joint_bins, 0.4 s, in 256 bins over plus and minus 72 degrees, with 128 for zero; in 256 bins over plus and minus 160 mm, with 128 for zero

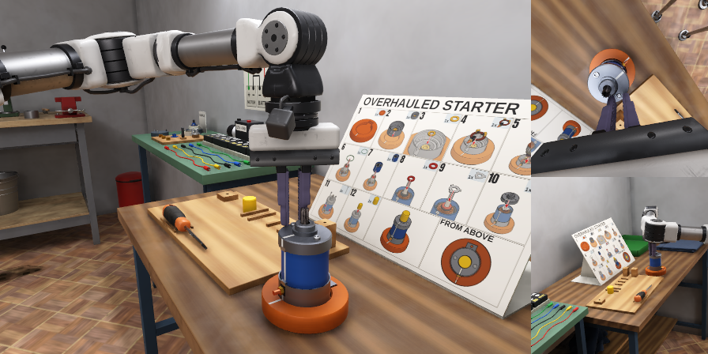R joints -17 98 87 107 82 90 49, 622 -294 122, 1 -1 -100, -64 77 -1, 13. Torso joints 608. Camera 241 -568 298, 74 63 -25, 64 -77 -2

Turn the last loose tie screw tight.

127 132 131 130 125 124 40 29 128
